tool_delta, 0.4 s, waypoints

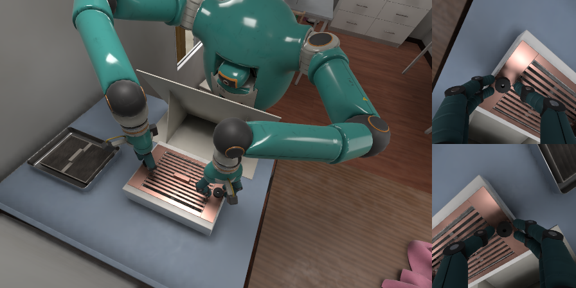R -151 511 316, 0 100 2, -56 -1 83, 31, tips 0 -24 145, 12 24 146, -12 24 147. L 56 511 231, -1 100 1, -98 -1 -18, 32, tips 0 25 145, 12 -24 147, -12 -24 147. Base. Camera 606, 8 79 61, 100 -10 0

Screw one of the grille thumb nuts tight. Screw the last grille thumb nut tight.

R498501500500500397501t500500500i500501501m500500500 L502499500500500394501t500500499i500499499m500500500 B499500500
